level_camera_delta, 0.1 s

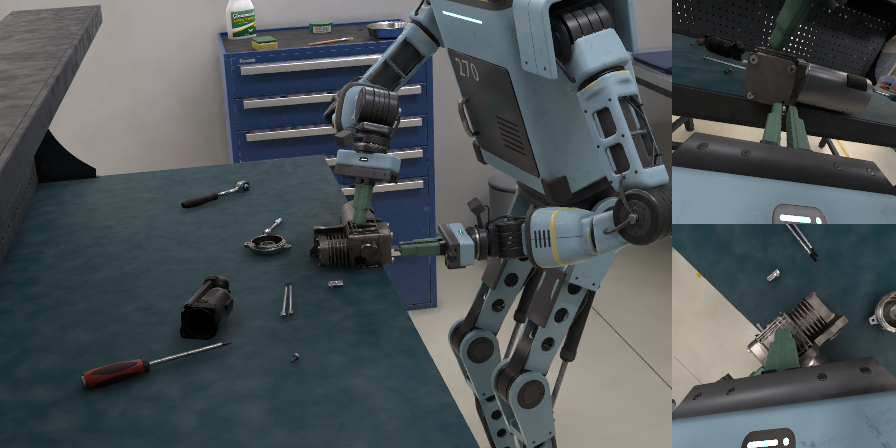R 12 607 1688, -20 90 -38, -90 -2 43, 0. L 98 687 1724, -100 0 -10, -10 0 100, 9. Base. Camera 697, -2 34 94, 100 5 0

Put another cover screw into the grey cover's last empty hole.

R500510501502500499500 L499500500500500500491 B500500500
